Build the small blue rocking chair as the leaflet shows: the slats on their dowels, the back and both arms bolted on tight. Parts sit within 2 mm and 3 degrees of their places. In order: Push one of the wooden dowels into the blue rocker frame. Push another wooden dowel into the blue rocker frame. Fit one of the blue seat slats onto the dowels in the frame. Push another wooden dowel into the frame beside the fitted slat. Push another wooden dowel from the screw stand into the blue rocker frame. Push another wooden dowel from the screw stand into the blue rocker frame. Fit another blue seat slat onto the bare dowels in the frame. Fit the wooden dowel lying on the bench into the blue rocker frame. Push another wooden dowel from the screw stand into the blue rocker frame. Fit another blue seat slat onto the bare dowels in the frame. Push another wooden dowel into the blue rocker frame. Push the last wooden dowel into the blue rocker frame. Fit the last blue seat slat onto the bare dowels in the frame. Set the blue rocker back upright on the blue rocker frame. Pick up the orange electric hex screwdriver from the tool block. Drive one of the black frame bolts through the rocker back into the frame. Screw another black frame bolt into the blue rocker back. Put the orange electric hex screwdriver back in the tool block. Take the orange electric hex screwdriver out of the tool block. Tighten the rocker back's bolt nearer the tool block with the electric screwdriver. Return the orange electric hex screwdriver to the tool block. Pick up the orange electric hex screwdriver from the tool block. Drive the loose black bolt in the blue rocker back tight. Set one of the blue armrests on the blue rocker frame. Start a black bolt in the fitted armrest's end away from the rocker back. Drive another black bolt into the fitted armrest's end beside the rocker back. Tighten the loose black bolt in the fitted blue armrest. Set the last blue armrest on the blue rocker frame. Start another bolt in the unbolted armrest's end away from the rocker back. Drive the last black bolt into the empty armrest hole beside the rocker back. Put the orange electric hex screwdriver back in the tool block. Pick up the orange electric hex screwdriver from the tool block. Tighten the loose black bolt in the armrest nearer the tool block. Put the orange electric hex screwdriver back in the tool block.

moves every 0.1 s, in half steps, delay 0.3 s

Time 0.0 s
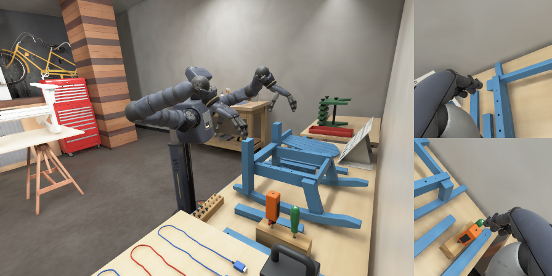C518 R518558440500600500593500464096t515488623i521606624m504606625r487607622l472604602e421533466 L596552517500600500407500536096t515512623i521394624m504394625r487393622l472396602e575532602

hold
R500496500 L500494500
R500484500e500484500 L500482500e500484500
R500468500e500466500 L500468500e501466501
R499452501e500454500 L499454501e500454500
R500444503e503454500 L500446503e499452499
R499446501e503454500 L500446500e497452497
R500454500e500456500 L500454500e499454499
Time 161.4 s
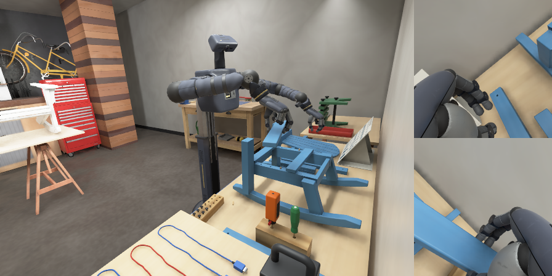C518 R564556441500600500589500455041t515517624i524573625m506573625r490543556l478542551e467516476 L666597560500600500427500568017t515469624i524438625m506437625r490460566l479461560e641539657

R499480501 L479496484496500504500
R501466504 L456490468492498508500
R516478521500502500500 L435486452486498511500
R530508541500506500500 L422484442483496514500
R540538559500508500500 L416484436482496516500
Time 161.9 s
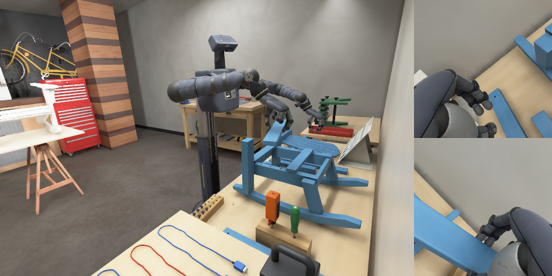C518 R565553442500600500589500455041t515517624i524573625m506573625r490543556l478542551e467515475 L662596556497600497427499568017t515469624i524438625m506437625r490460566l479461560e641540655

R545554565500508500500 L418484435482498516500e499520456
R548562571500508500500 L419484436483498514500e497520455
R548564571500508500500 L421484441484498516500e496522453
R550562572500508500500 L435488452487498513500
R548562571500508500500e555524496 L455490466490498510500
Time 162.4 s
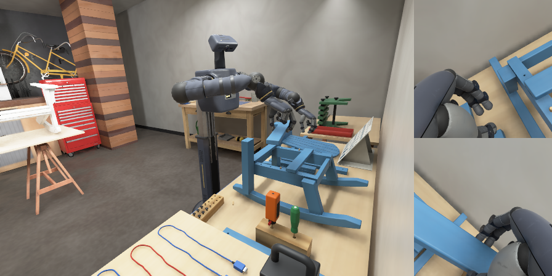C518 R575562456500600500586500449041t515517624i524573625m506573625r490543556l478542551e473518474 L640591539484597482425500566017t515469624i524438625m506437625r490460566l479461560e641546645

R550562572500508500500e559524497 L476494482
R548562571499508499500e562526500
R548564571500508500500
R548562571501510499500
R548562571500510500500
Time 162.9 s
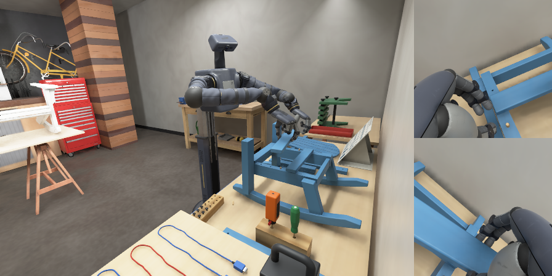C518 R588579475500600499582500443041t515517624i524573625m506573625r490543556l478542551e488524473 L629589531477594475424499565017t515469624i524438625m506437625r490460566l479461560e640550639

R547562569499508499500
R545562565499508499500e572540524
R540562557500506500500
R524556535500504500500
R509548514
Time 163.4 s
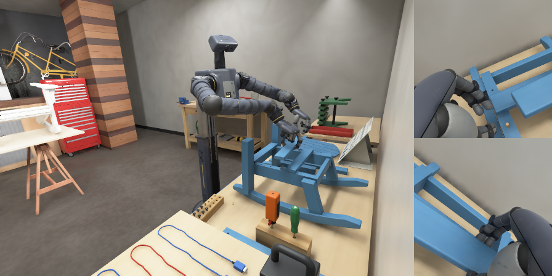C518 R601597493500600499577499436041t515517624i524573625m506573625r490543556l478542551e507536477 L629589531477594475424499565017t515469624i524438625m506437625r490460566l479461560e640550639

R499526501
R497508500
hold
hold
R501500501
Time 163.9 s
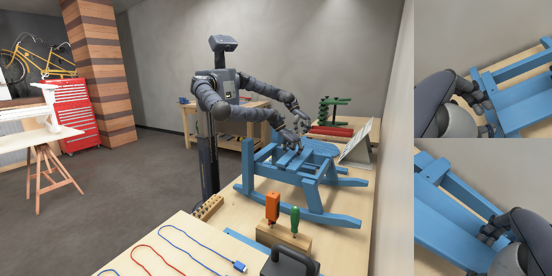C518 R604607498500600499576499435041t515517624i524573625m506572625r490543556l478542551e513542480 L629589531477594475424499565017t515469624i524438625m506437625r490460566l479461560e640549639

R501502501
R500504500
R500504500
R499502501
hold
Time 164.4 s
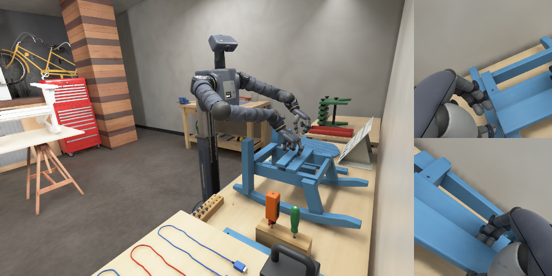C518 R604607498500600499576499435041t515517624i524573625m506572625r490543556l478542551e513542481 L629589531477594475424499565017t515469624i524438625m506437625r490460566l479461560e640549639

hold
R500500500
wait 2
R500500500500498497500
R497502500496500493500
R494506503491500489500t502523495i499491498m500488495
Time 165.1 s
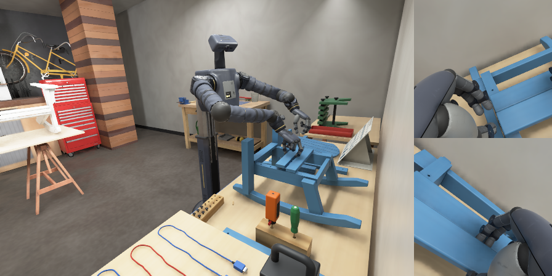C518 R604608498500600499576499435041t515517625i524572625m506572625r490543556l478542551e513542481 L629589531477594475424499565017t515469624i524438625m506437625r490460566l479461560e640549639

R494508503487500487500
R496506504487500487500
R497504503e499504501
R499502501499500496500
R500502500
